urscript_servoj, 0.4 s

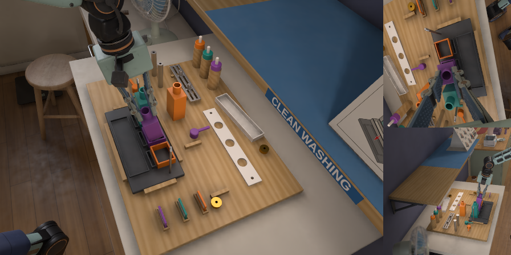R joints -40 15 -44 105 3 55 107, 509 -24 170, 16 -15 -98, -92 34 -20, 23. Torso joints 307. Base. Camera 250 -398 671, 48 41 -78, 72 -69 8
servoj([-0.6981, 0.2650, -0.7680, 1.8286, 0.0439, 0.9520, 1.8750])
rq_move(213)
set_torso([0.307])
set_base([0.000, 0.000, 0.0000])

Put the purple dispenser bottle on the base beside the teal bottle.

servoj([-0.6282, 0.4335, -0.7357, 1.6281, 0.0875, 1.1655, 1.8256])
rq_move(227)
set_base([0.000, 0.000, 0.0001])
